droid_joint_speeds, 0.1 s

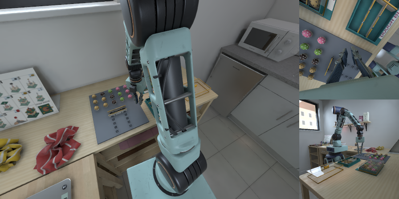R joints -12 20 -12 117 5 42 40, 450 10 82, 1 -1 -100, -68 -73 0, 16. Torso joints 393. Base. Camera -7 107 626, 62 -23 -75, -35 -93 0

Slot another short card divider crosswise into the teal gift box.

[-0.58, 0.05, -0.11, -0.07, 0.07, 0.02, 1.42, 0.88, 0.000, 0.000, 0.000, 0.00]
